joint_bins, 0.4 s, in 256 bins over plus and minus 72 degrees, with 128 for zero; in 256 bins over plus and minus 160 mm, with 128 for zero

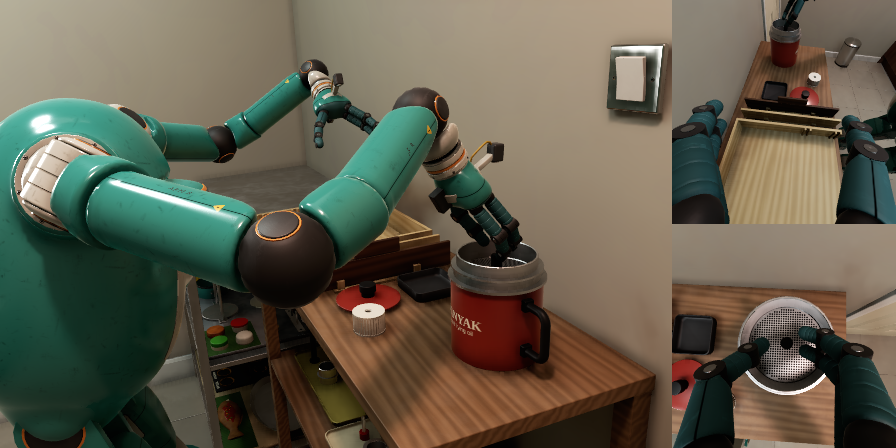R joints 67 65 -33 101 65 -84 123, 593 -274 178, 51 9 -86, 19 -98 1, 32, tips 0 -25 145, 12 24 147, -12 24 147. L joints 59 61 -10 88 -66 88 -135, 520 216 272, 12 -82 -56, -99 -16 2, 126, tips 0 75 145, 12 -74 147, -12 -74 147. Torso joints 465. Camera 188 -981 479, 22 93 -31, 96 -25 -7

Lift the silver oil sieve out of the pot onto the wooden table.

124 127 127 129 125 131 129 49 128 131 128 128 126 128 128 126 128 128 128 128 128 128 128 128 255 128 128 128 128 128 128 128 128 128 128
